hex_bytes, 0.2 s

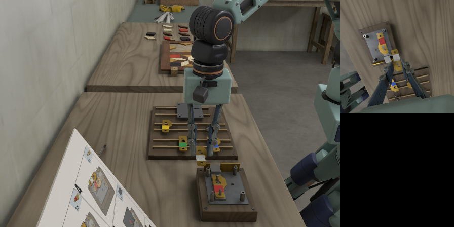R 79 423 663, -1 100 1, -100 -1 -1, 26. Base. Camera 520, 1 46 89, 100 -1 0

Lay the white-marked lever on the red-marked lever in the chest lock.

9B86F27FA808809801E1A800800800
